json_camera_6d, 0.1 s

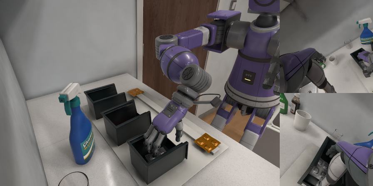R 82 162 538, -1 86 50, -83 28 -49, 86, tips 15 -4 124, 21 97 125, 4 97 125, -12 97 121. L 259 -34 312, 0 86 51, 76 -33 56, 96, tips 15 12 123, 21 -106 124, 4 -106 125, -13 -107 122. Base. Camera 492, 0 -86 -51
{"right": {"position": [0.082, 0.162, 0.538], "rotation": [0.560, 0.421, -0.714, -0.828, 0.277, -0.487], "gripper": 0.086, "thumb": [0.015, -0.004, 0.124], "index": [0.021, 0.097, 0.125], "middle": [0.004, 0.097, 0.125], "ring": [-0.012, 0.097, 0.121]}, "left": {"position": [0.259, -0.034, 0.312], "rotation": [-0.650, -0.388, 0.654, 0.760, -0.327, 0.562], "gripper": 0.096, "thumb": [0.015, 0.012, 0.123], "index": [0.021, -0.106, 0.124], "middle": [0.004, -0.106, 0.125], "ring": [-0.013, -0.107, 0.122]}, "base": [0.000, 0.000, 0.000]}

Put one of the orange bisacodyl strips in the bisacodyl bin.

{"right": {"position": [0.106, 0.118, 0.530], "rotation": [0.560, 0.422, -0.713, -0.828, 0.281, -0.485], "gripper": 0.085, "thumb": [0.015, -0.003, 0.124], "index": [0.021, 0.097, 0.125], "middle": [0.004, 0.096, 0.125], "ring": [-0.012, 0.098, 0.121]}, "left": {"position": [0.259, -0.034, 0.312], "rotation": [-0.650, -0.388, 0.654, 0.760, -0.326, 0.562], "gripper": 0.096, "thumb": [0.015, 0.012, 0.123], "index": [0.021, -0.106, 0.124], "middle": [0.004, -0.106, 0.125], "ring": [-0.013, -0.107, 0.122]}, "base": [0.000, 0.000, 0.000]}
